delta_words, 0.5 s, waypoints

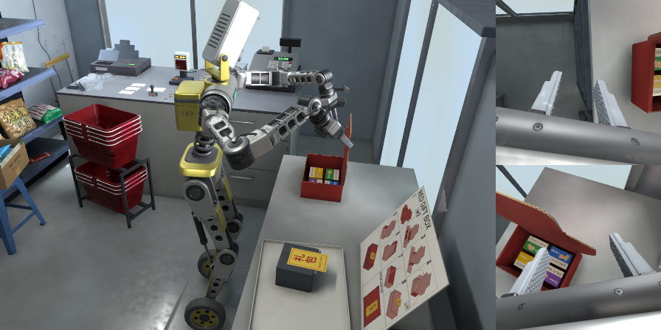R 341 646 1334, 64 72 26, 40 -2 -92, 79. L 405 766 1782, 29 94 -16, -47 -1 -88, 43. Base. Camera 1801, 1 49 87, 100 -1 0

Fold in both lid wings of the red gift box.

R right 8 down 67 near 35 tipnear 3 ccw 44 tipright 2 close 23 L right 20 up 33 near 52 tipnear 12 cw 45 tipright 10 open 9 B500500500
